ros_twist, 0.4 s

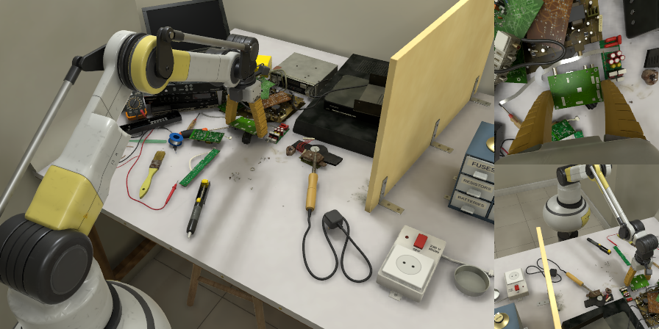R 612 -439 768, 0 0 -100, -74 -68 0, 92. Camera -512 -256 1635, 74 -12 -66, -20 -98 -4

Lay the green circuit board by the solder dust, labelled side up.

twist: {linear: {x: 0.001, y: 0.000, z: 0.121}, angular: {x: 0.00, y: 0.00, z: 0.00}}
gripper: {position: 0.078}
